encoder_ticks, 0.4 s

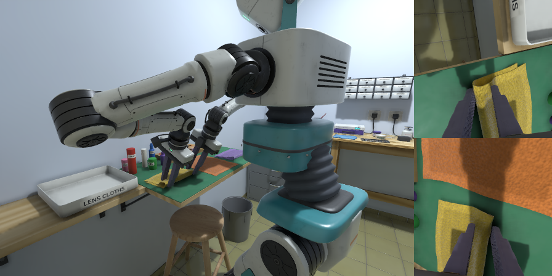R joints 83 -1 -108 102 52 -68 8, 392 128 28, 37 24 -90, -88 -23 -42, 28. L joints 37 71 -69 142 32 -79 -3, 357 263 28, 43 4 -90, 88 23 43, 28. Torso joints 325. Base. Camera -274 572 336, 77 -61 -21, -62 -78 -1
2992,2035,820,3210,2642,1270,2144,28,2470,2851,1265,3668,2410,1147,2014,28,325,0,0,2048

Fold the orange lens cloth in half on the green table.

2994,2037,831,3209,2676,1266,2128,28,2479,2852,1272,3670,2454,1138,2006,28,325,0,0,2048
